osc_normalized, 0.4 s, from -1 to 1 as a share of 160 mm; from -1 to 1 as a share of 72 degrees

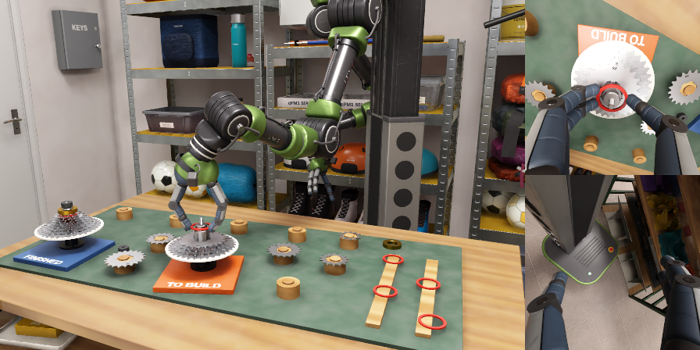R 92 -142 844, -4 56 -82, 63 66 42, 126, tips 0 -75 146, 12 74 147, -12 74 147. L 499 612 1018, -2 0 -100, 99 -13 -2, 36, tips 0 27 145, 12 -26 146, -12 -27 147. Base. Camera 427 1541 1352, -6 -97 -24, -100 7 -2

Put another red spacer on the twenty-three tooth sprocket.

[0.000, 0.000, 0.000, 0.000, 0.000, 0.000, -1.00, 0.000, 0.000, 0.000, 0.000, 0.000, 0.000, 0.000, 0.000, 0.000, 0.001, 0.000, -0.040, 0.000, 0.000, 0.000, 0.66, 0.000, 0.000, 0.000, 0.000, 0.000, 0.000, 0.000, 0.000, 0.000, 0.000, 0.000, 0.000]
